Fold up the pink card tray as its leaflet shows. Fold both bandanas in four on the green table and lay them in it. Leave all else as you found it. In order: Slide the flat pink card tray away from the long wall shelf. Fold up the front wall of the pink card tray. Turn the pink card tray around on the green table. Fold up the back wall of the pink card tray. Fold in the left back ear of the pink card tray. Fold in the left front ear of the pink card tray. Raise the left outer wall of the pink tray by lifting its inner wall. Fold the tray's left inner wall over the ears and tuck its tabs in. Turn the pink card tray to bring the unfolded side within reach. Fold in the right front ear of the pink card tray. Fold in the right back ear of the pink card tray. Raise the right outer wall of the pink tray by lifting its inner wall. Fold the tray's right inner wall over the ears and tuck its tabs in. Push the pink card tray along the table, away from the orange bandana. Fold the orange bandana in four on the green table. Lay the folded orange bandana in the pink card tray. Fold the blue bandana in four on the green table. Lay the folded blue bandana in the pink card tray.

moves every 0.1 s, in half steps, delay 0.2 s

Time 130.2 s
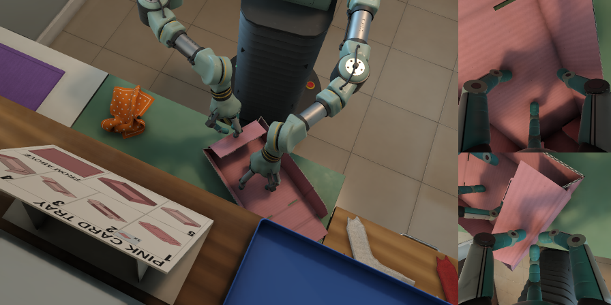C567 R505780389521592468450538578028t500474643i518510642m482510642e447722461 L523792351476595482421470446079t500550647i541474646m461477646e588732410

Rt500489503 Li503505502m489493500
Rt500490502 L496530504m489493500
Li504505502
Lm490493501
hold
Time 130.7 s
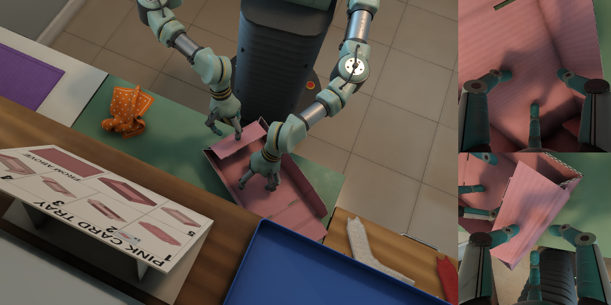C567 R504780389521592468450538577057t500461647i531518647m469518647e447722461 L523792351476595482421470446082t500550647i541474646m457476646e588732410

Rt500496500 Li505506502m490493501
Rt500497500
R500500500t500498500 L496532504i505505501
R496488507t500499500 Lm492494501
R490474515t500500501
R485466526t500501500 Li503500501
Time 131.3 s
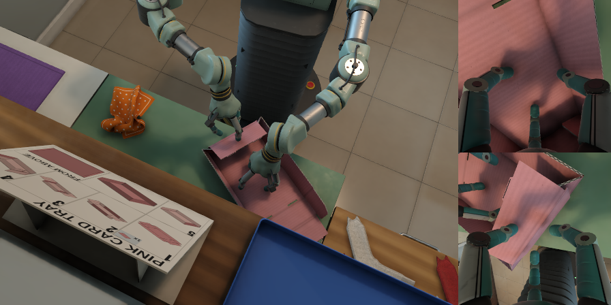C567 R504780389521592468450538578058t500460647i531518647m469518647e447722461 L522792352475595483421470446084t500550647i544479647m455475646e587732410

R478468536t500501500 Li503499501m493494502
R470474546504500502500t500501500
R467482553t500501500 Li502497501
R466490555505500503500t500501500 Lm493494502
R466498555505500503500t500501500e470484538 Li501496501m493494502
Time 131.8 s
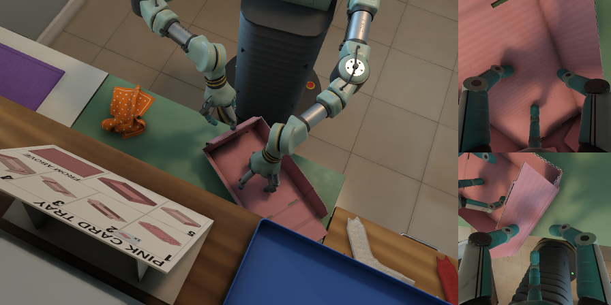C567 R500773396520593469450537578056t500462647i531518647m469518647e442718466 L522793352474595484421469446084t500550647i546481647m456475646e588732410

R468502551e469490540 Li501495501
R472504542 L498530504i500494501m493494502
R483504525 Li500493501
R493502510 Li500492501m494495502
Li499492501
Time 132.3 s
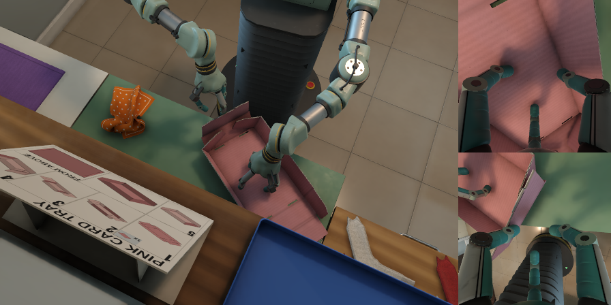C567 R492773408519594471449535579056t500464647i531518647m469518647e434715475 L522792352474595484421469447084t500550647i546480647m456474646e588732410

Li499491501
hold
R503500499 Li498490501
R504498496 Li498490500
R506496492 Li497489500m494496502
R508494488 Li497489500
R508494488 Li496488500m495497502
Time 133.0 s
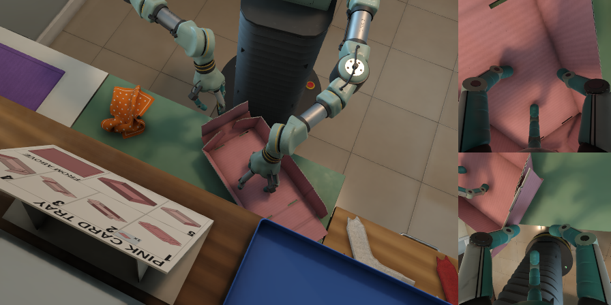C567 R492773408519594471449535579056t500464647i531518647m469518647e433715476 L522792351473595484421469447085t500550647i546479647m456474646e588732410

R508494488 Li496488500
R508496488 Li496488500
R508498488
R509498487
R509498487 Li497490501m496498502
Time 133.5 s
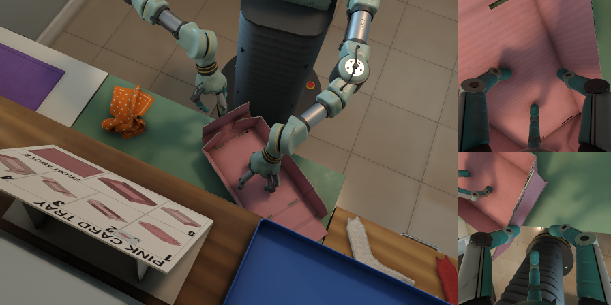C567 R493772406519594471449535579055t500464647i531518647m469518647e435715474 L522792351473595484421469447085t500550647i544475646m456474647e588732410

R509498487t500500499 Lm496498501
R508498488
R508500488 Li498491501m497498501
R508502488
R508502488
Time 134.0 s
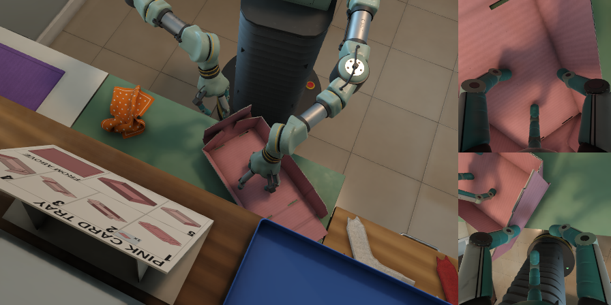C567 R495772403519594471449535579055t500464646i531518647m469518647e437715472 L522792351474595484421469448085t500550647i543474646m455474647e588732410

R508502488 Lm498499502
R508502488t500499501 Li498491502
R508502488
R508502488
R509504487 Lm499499501
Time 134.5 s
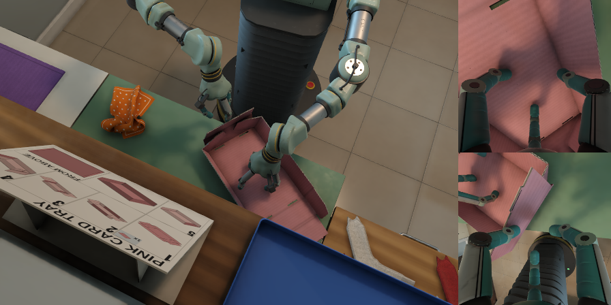C567 R497772401519594471449535579055t500464646i531518647m469518647e439715470 L522792351474595484421469448085t500550647i543474646m455474647e588732410

R509504487
R508504488 Lm499500501
R508502488 Li499491501
R508504488 Lm500500501
R506506487
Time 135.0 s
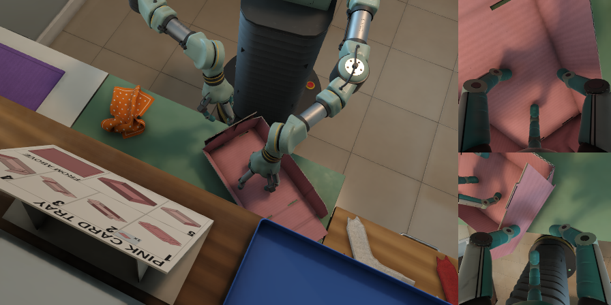C567 R498773398519594471449535579055t500464647i531518647m469518647e441715467 L522792351474595483421469448085t500550647i543475647m455474647e587732410

R506506487 Li499492501
R506506487
R508506488 Li499492500m501501501
R507508490
R507508490
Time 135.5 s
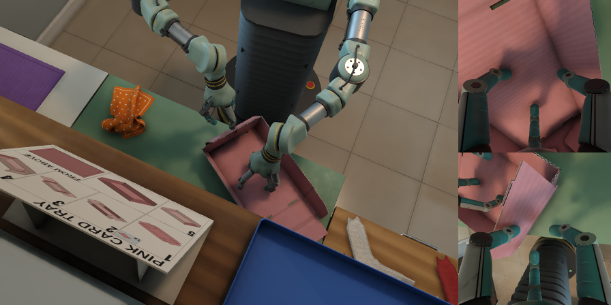C567 R500774395519594471449535579055t500464647i531518647m469518647e443716465 L522792351474595483421469448085t500550647i543475647m456474647e587732410

R507508490t500499500
R507510490
R507510490
R507512490 Li498492501
R505510489 Lm501501502
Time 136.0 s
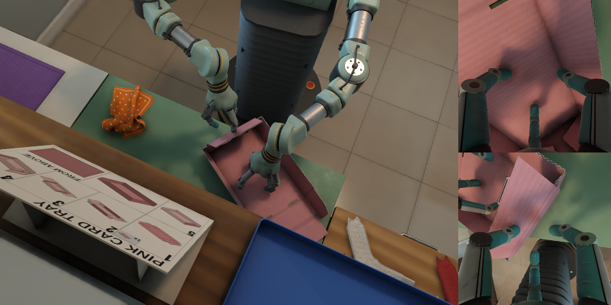C567 R501776393519594471449535579055t500464646i531518647m469518647e444717463 L522792352474595484421469448085t500550647i544475646m456474646e587732410

R504512491
R504512493 Lm501502502
R504514493
R504516493 Li498492502
R503516495
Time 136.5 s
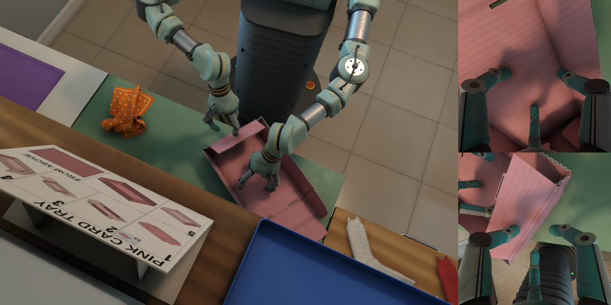C567 R503778392519594471449535579056t500464646i531518647m469518647e446719462 L522792352474595484421469448084t500550647i544475646m456475647e587732410

R503516495 Lm502502502
Rt500500501 Lm502501501
R501500498500500500500 Li498492501
hold
hold
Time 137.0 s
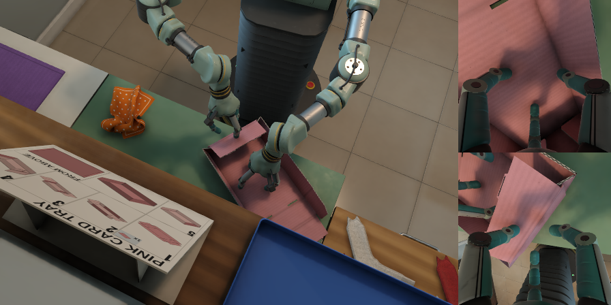C567 R503779391519593470449536578056t500464646i531518647m469518647e446720461 L522792352474595483421469448084t500550647i544475647m456475647e587732410

Lm502502501
Li497492501
hold
R499500502
R493488510504500502500
R485472521505500503500
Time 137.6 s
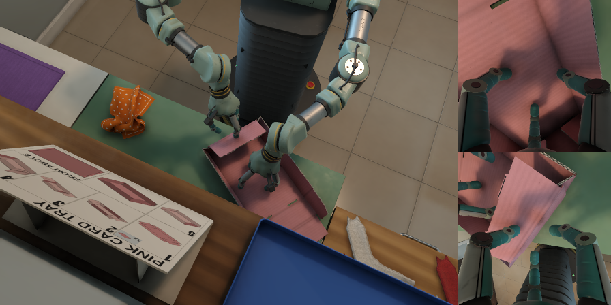C567 R503779391520593469449536578055t500464647i531518647m469518647e446720462 L522792352474595483421469447084t500550647i544475647m456475647e587732410

R476466535505500503500 Li497492501
R471470544 Li497492500
R468480551
R465488556t500500499 Lm503502501
R464496558
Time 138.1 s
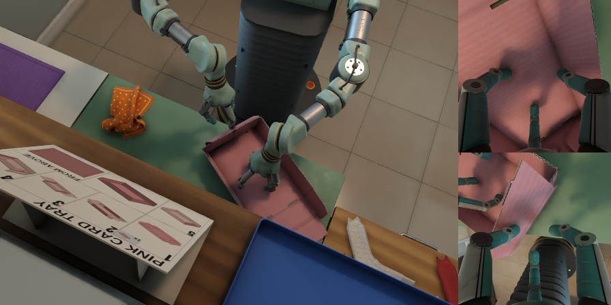C567 R499774397518594472449534579055t500464647i531518647m469518647e442716466 L522792352474595483421470447084t500550647i544475647m456475647e587732410

R466504555
R477506538
hold
Li496492501m503503501
hold
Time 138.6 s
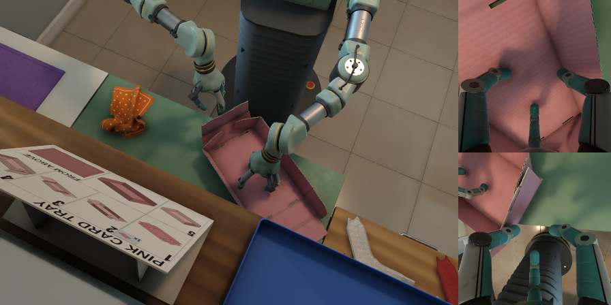C567 R491774409518594472449534579055t500464646i531518647m469518647e433715476 L522792352474595484421469448084t500550647i544475646m456475646e587732410

hold
L500516504
L501502503i496492501
L500488500500498504500
L498474499498498508500i496492501
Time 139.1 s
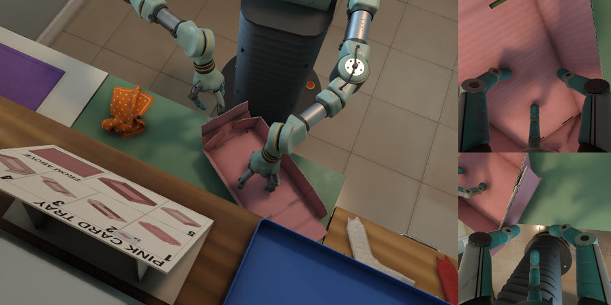C567 R491774409518594472449534579055t500464646i531518647m469518647e433715477 L522792352474595484420470448084t500550647i544475646m457476647e588732410

L496464494495498511500i497495501m499499500
L497458487492498512500i501503500m498498499
L495460484491500513500i503507500
L495466484492502512500i503507499
L496476489496502509500m499499500
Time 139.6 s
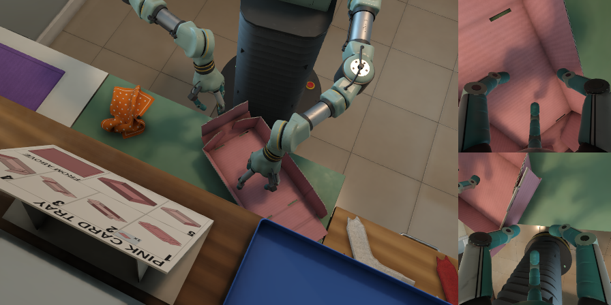C567 R491774409518594472449533579055t500464646i531518647m469518647e433715477 L521786349469593480423463448083t500550647i541469647m458476647e591730409

Li501502499
hold
hold
Lt500511500
Lt500508501
Lt500517498
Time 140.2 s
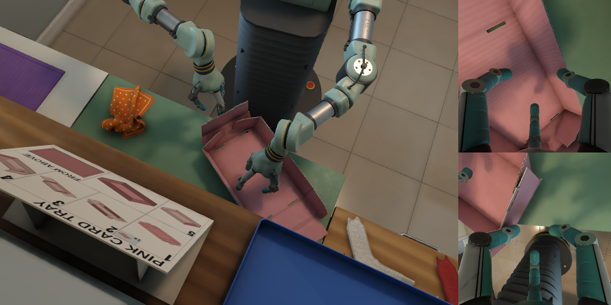C567 R491774408518594472449533579055t500464646i531518647m469518647e433715477 L520783347465591478424458450083t500550647i543475646m457475647e592729409

Lt500515498
Lt500514498
Lt500509499
Lt500507500
Lt500506500
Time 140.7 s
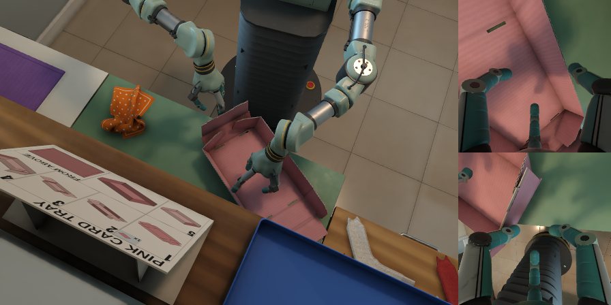C567 R491774408518594472449533579055t500464646i531518647m469518647e433715477 L520783347465591478424458450098t500572645i543475646m457475647e592729409

Lt500506499
Lt500507499
Lt500507498
Lt500506499
Lt500506498
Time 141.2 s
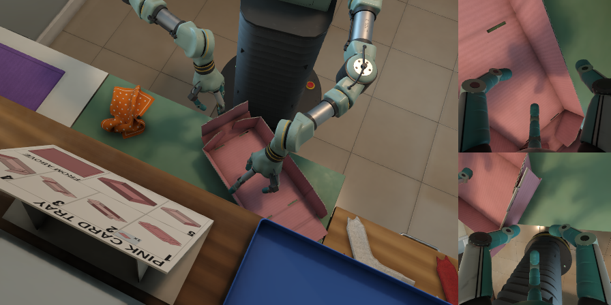C567 R491774408518594472449533579055t500464646i531518647m469518647e433715477 L520783347465591478424458450105t500582645i543475646m457475647e592729409

L501498503t500506498
L497504501t500506498
L492512498498500499500t500505498
L488516496t500505498
L488518496499500497500t500505497
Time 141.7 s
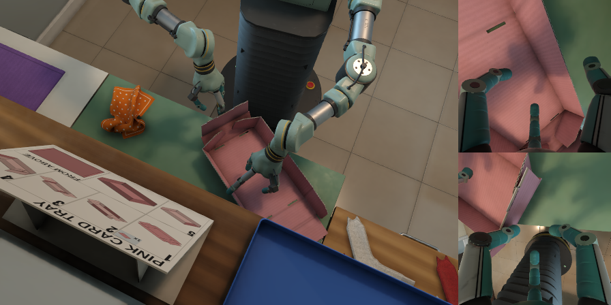C567 R491774408518594472449533579055t500464646i531518647m469518647e433715477 L519784347465591478424458450111t500591642i543475646m457475647e590729409

L494520499t500505498
L499522502t500504498
L504522502t500503498
L503520504t500502498
L502514505t500501499
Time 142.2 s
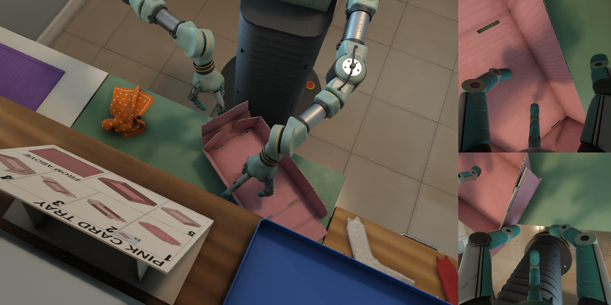C567 R491774408518594472449533579055t500464646i531518647m469518647e433715477 L517788345466591478424459450116t500598639i543475646m457475647e585731411

hold
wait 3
L504502504
L504508504
L504514504
L503516504
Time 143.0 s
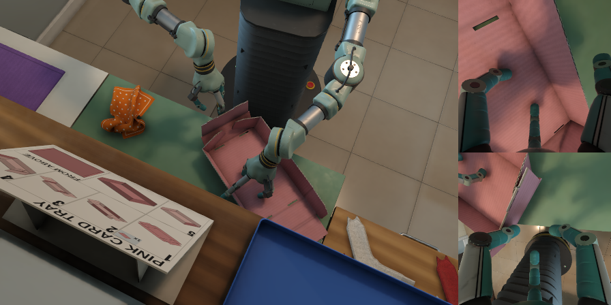C567 R491774409518594472449533579055t500464646i531518647m469518647e433715477 L517792345466591478424459450117t500600637i543475646m457476646e585733411

L501516503
L501518503i500498501
Lm500497501
hold
hold
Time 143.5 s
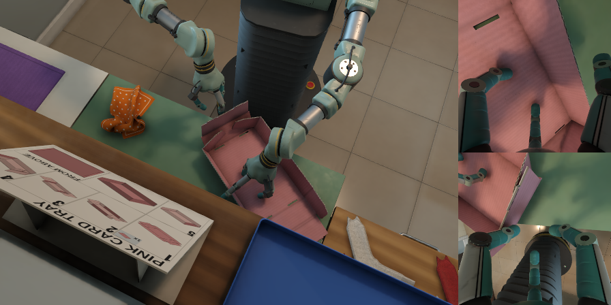C567 R491774409518594472449534579055t500464646i531518647m469518647e433715477 L517792346466591478423459450116t500600637i543476646m457477646e584734412

Lt500483509
hold
Lt500484507
Lt500490503
Lt500492502
Lt500491501
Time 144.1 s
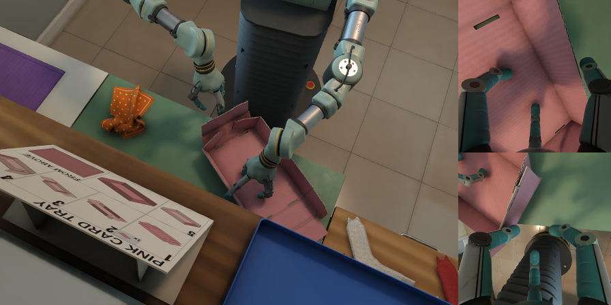C567 R491774409518594472449534579055t500464646i531518647m469518647e433715477 L517792346466592478423460450105t500584645i543477646m457477646e583734412

Lt500491501m500498501
hold
hold
Lt500486501
Lt500485501
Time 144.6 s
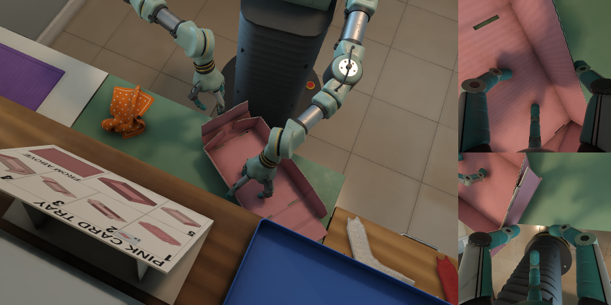C567 R491774409518594472449534579055t500464646i531518647m469518647e433715477 L517792346466591478423459450100t500575646i543476646m457476646e583734412

hold
hold
hold
Lt500494500
Lt500480500
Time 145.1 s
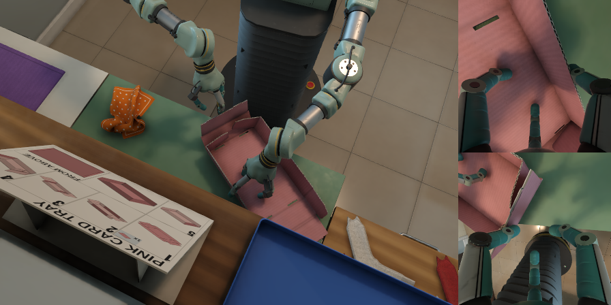C567 R491774409518594472449534579055t500464646i531518647m469518647e433715477 L517792346466591478423459450093t500564647i543475646m457476646e584734412

hold
Lt500483500
hold
hold
hold
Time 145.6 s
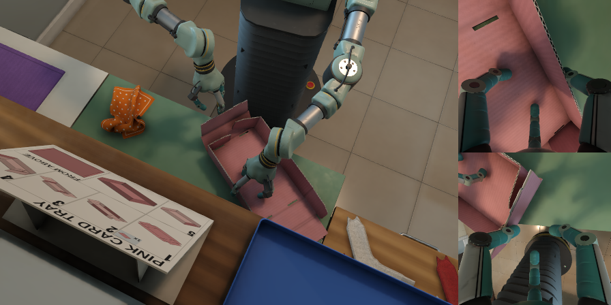C567 R491774409518594472449534579055t500464646i531518647m469518647e433715477 L517792345466591478423459450086t500553647i543475646m457475646e583733412

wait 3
R504496497
R507496495
R509494491
R510494489500502500500
R510494489
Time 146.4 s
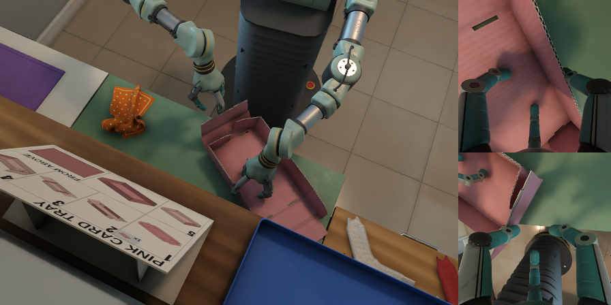C567 R491774408518594472449534579055t500464646i531518647m469518647e433715476 L517792345467592478423460450086t500553646i543474646m457475646e583733412

R510494489
R510494489
R510496489
R510496489
R510498489
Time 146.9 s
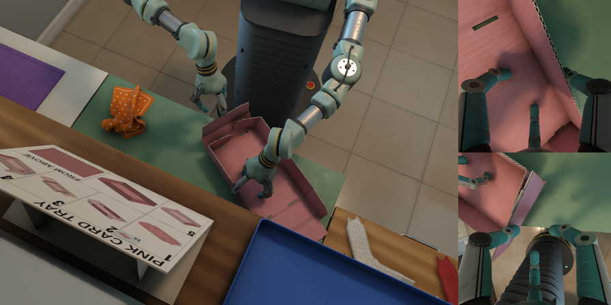C567 R493773406518594472450534580055t500464646i531518647m469518647e435715474 L517792345467592478423460450086t500553646i543474646m457475646e583733412

R510498489t500500501
R510498489
R510498489
R510498489
R508498488t500499500
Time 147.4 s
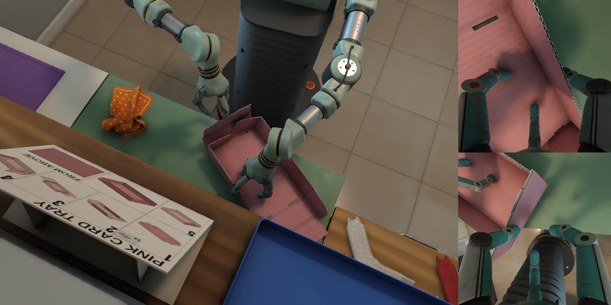C567 R495772403518594472450534580055t500464647i531518647m469518647e437715472 L517792345467592478423460450086t500553646i543474646m457475646e583733412

R508498488
R509498487
R511500487
R511500487
R510500489t500499500
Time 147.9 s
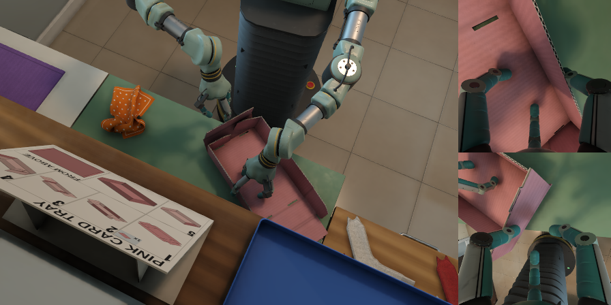C567 R496772401518594472449534579055t500464647i531518647m469518647e439715469 L517792345467592478423460450086t500553646i543474646m457475646e583733412

R510500489
R510500489
R510502489
R510502489
R508502488
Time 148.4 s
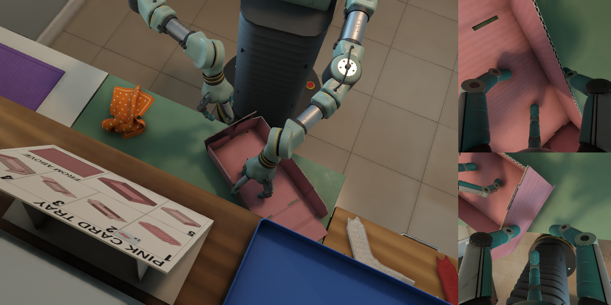C567 R498773398518594472450534579055t500464647i531518647m469518647e441715467 L517792345467592478423460450086t500553646i543474646m457475646e583733412

R508500488
R509500487
R511502487
R510504489t500498500
R509504491
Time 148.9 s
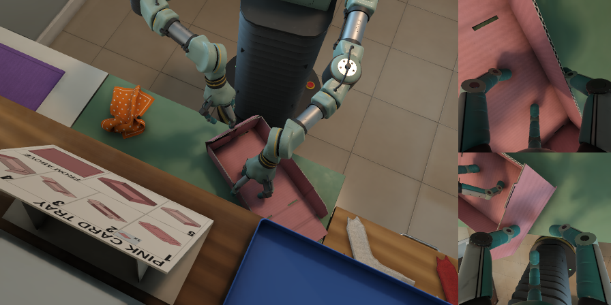C567 R500773396518594472450534580055t500464647i531518647m469518647e443715465 L517792345467592478423460450086t500553646i543474646m457475646e583733412

R507504490
R510504489
R510504489
R510504489
R508506488t500499500
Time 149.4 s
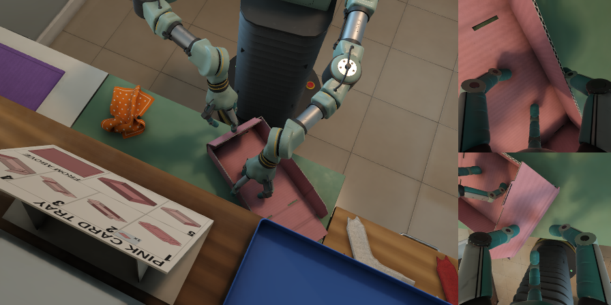C567 R501774393518594472450534579056t500463646i531518647m469518647e445716463 L517792345467592478423460450086t500553646i543474646m457475646e583733412

R508506488
R509508491t500498501
R509508491
R509508491
R509510491
